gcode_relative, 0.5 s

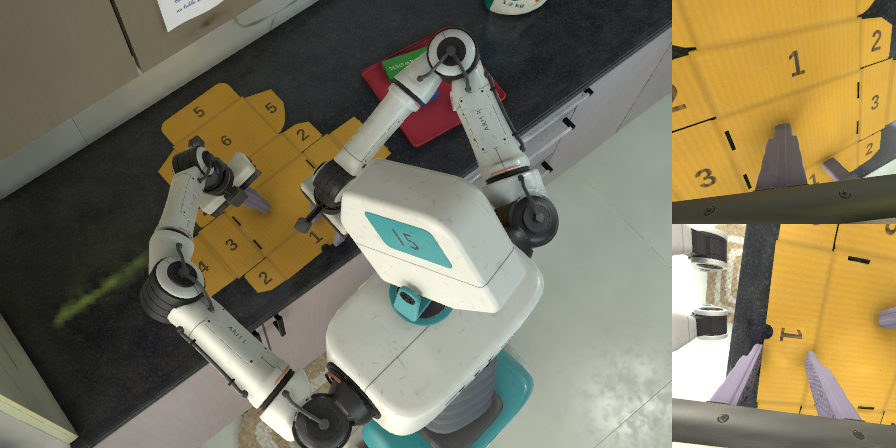R 364 -80 15, 8 -1 -100, 99 -6 8, 58. L 496 -18 17, -22 -37 -90, -10 -91 39, 0. Base. Camera -130 371 1619, 28 -27 -92, -70 -71 0

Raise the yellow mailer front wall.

T1 G91 G1 X4.5 Y-0.6 Z13.0 A0.0 B0.0 C0.0 S56.0
